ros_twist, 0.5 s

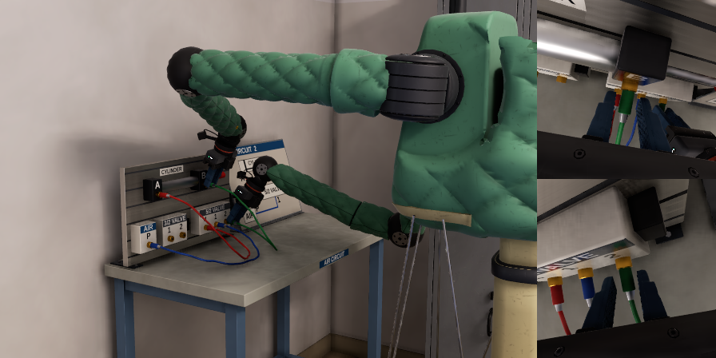R 890 -320 877, 50 20 -84, -5 -96 -26, 26. L 897 -203 1023, 47 -9 -88, -5 -100 8, 26. Base. Camera -378 1593 1381, 50 -85 -16, -86 -51 0

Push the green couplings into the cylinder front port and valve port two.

right_twist: {linear: {x: -0.036, y: -0.016, z: 0.080}, angular: {x: 0.01, y: -0.01, z: 0.00}}
right_gripper: {position: 0.026}
left_twist: {linear: {x: -0.024, y: 0.005, z: 0.051}, angular: {x: 0.00, y: -0.02, z: 0.00}}
left_gripper: {position: 0.026}
cmd_vel: {linear: {x: 0.000, y: 0.000}, angular: {z: 0.000}}
